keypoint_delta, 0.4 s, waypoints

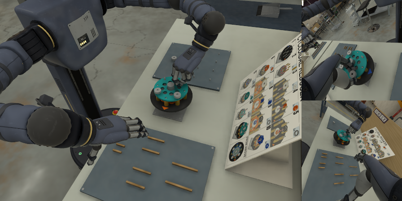R -140 516 330, 0 100 0, 78 0 63, 96, tips 15 -26 115, 21 119 115, 4 121 117, -12 121 113, -28 117 92. L 63 592 643, -1 100 0, 84 1 54, 19, tips 12 -29 125, 24 -63 125, 6 -64 125, -10 -43 56, -22 -42 51. Base. Camera 707, -7 73 68, 100 9 0

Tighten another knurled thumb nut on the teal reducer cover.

R499499501t500500500m500500500l500500500 L498500500490500522516501481t501502499i501496500m500496500r500500500l501501500
